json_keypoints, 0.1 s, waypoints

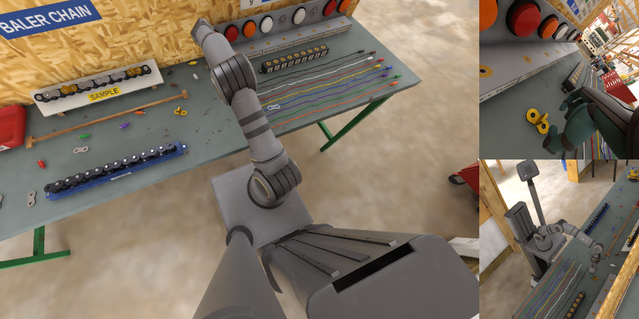R 591 -72 48, -1 0 -100, 4 -100 -1, 19, tips 14 17 91, 14 62 91, 5 36 62. Base. Camera -7 138 578, 34 -14 -93, -37 -93 0
{"arm": {"points": [592.0, -72.3, 167.6, 589.9, -52.2, 47.7, 591.4, -91.3, 47.5], "thumb": [13.9, 17.1, 90.6], "index": [13.9, 61.6, 91.4], "middle": [5.1, 36.2, 62.2]}, "base": [0.0, 0.0, 0.000]}

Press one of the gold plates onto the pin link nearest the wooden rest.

{"arm": {"points": [593.7, -74.7, 158.9, 593.1, -55.0, 39.0, 593.9, -94.3, 38.9], "thumb": [13.5, 16.4, 89.8], "index": [14.1, 62.4, 91.5], "middle": [5.2, 37.1, 61.1]}, "base": [-0.1, 0.1, 0.000]}
